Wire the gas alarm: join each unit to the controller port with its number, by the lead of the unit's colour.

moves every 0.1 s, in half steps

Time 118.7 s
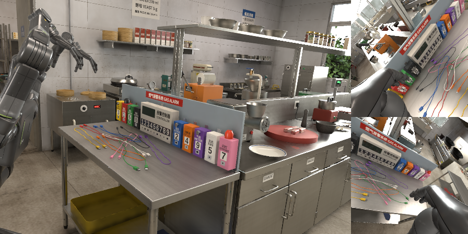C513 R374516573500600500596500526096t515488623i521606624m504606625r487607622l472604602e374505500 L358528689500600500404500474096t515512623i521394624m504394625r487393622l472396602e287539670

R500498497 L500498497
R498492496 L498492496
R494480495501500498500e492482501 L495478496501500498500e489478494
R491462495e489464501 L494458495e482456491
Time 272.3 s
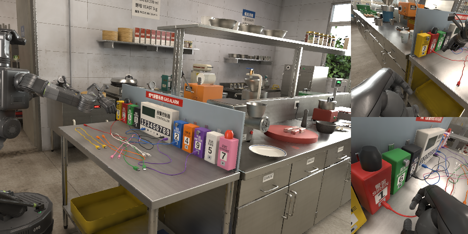C513 R388607743521592534583501444010t517529606i518565608m506544574r490539564l478539559e365576664 L302597797522574437405500467013t515473624i515434625m506456574r490459566l479461559e213586771

R440502469504432501500r500501501
R442502470506434502500r500501501
R444502472506434502500
R442502473506436502500
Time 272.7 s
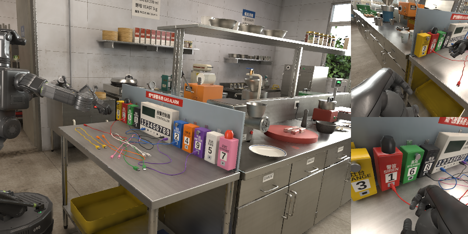C513 R376608738504590543599503485010t518529606i518565608m506544574r490540566l478539560e367570645 L302597797522574437406500467013t515473624i515434625m506456574r490459566l479461559e213586771

R442502473506434499500
R442500473507434500500
R445500473507434500500
R445500473506434502500
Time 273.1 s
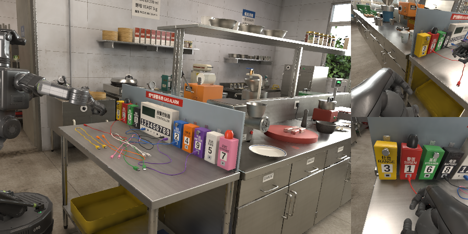C513 R367609734488589544598503522010t518529606i518565608m506544574r490540566l478539560e366559628 L302597797522574437406500467013t515473624i515434625m506456574r490459566l479461559e213586771

R444502475506434502500
R444502477507436500500
R447502477507438500500
R458500483506450499500
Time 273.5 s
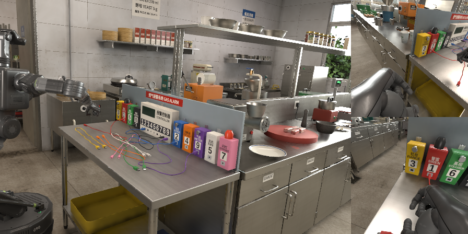C513 R354610728468587537576501564010t518529606i518565608m506544574r490540566l478539560e363548619 L302597797522574437406500467013t515473624i515434625m506456574r490459566l479461559e213585771

R470500487504464501500
R482500494502480501500
hold
R496498499500498500500
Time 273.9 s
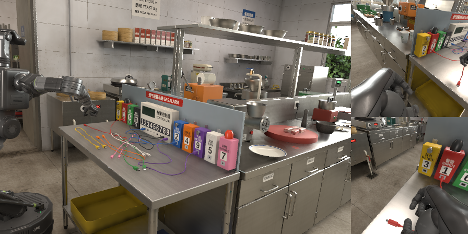C513 R350610726462587532564500576010t518529606i518565608m506544574r490540566l478539560e362545617 L302597797522574437406500467013t515473624i515434625m506456574r490459566l479461559e213585771

hold
hold
R490516507
R478540516
R468566526
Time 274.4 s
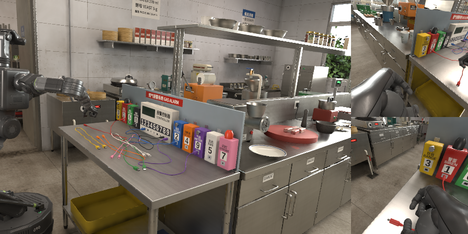C513 R349614728461586532564500577010t518529606i518565608m506544574r490540566l478539560e363548619 L302597797522574437406500467013t515473624i515434625m506456574r490459566l479461559e213585771

R465576529
R469574524
R475562516
R484546508
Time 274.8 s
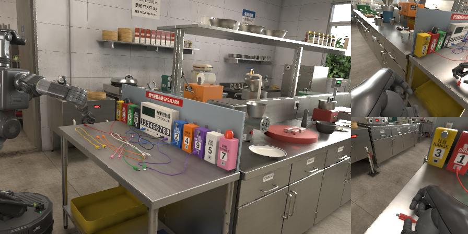C513 R343627732461586532564500577010t518529606i518565608m506544574r490540566l478539560e365561626 L302597797522574437406500467013t515473624i515434625m506456574r490459566l479461559e213586771

R490536503
R496520502
hold
hold
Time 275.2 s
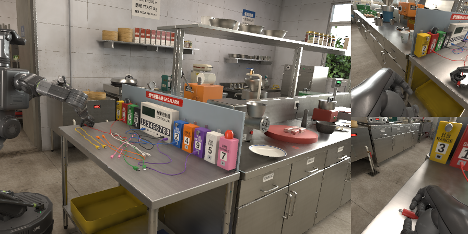C513 R342632733462586533564500577010t518529606i518565607m506544574r490540566l478539560e365564627 L302597797522574437406500467013t515473624i515434625m506456574r490459566l479461559e213585771

hold
Rt499505501i500496501
R498504499
Ri500496500
